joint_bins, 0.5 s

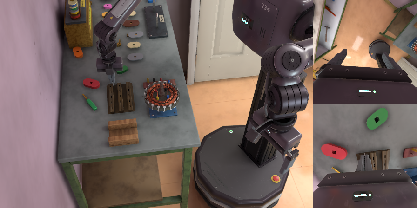R joints 77 50 -113 62 -57 7 45, 518 -423 44, 0 0 -100, -87 49 0, 1. L joints -17 139 17 92 -80 46 112, 460 407 468, 0 0 -100, 0 -100 0, 110. Torso joints 833. Base. Camera 952 705 1269, -33 -56 -76, -85 53 -3

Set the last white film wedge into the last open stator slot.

160 145 125 175 106 119 139 1 128 128 128 128 128 128 128 255 128 128 128 128
